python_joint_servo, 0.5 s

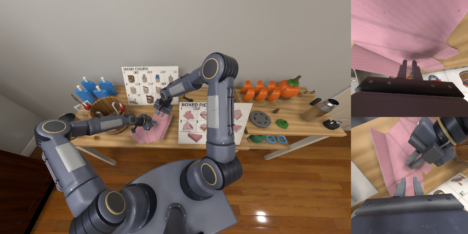R joints -3 48 7 97 -21 31 64, 516 -79 109, 12 26 -96, 62 73 28, 20. L joints 20 74 36 93 -45 17 -47, 509 -33 29, 13 -65 -75, 98 19 0, 14. Torso joints 557. Base. Camera 41 -23 778, 52 -18 -83, -33 -94 0
right.servo_j([-0.047, 0.833, 0.123, 1.695, -0.372, 0.533, 1.110])
right.gripper.move(0.020)
left.servo_j([0.355, 1.285, 0.620, 1.630, -0.791, 0.296, -0.819])
left.gripper.move(0.014)
torso.move(0.557)
base.move(0.000, 0.000, 0.000)

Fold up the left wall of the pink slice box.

right.servo_j([0.074, 0.932, 0.204, 1.493, -0.291, 0.821, 0.958])
left.servo_j([0.124, 1.117, 0.426, 1.635, -0.674, 0.308, -0.470])
left.gripper.move(0.027)
base.move(0.000, 0.000, 0.001)
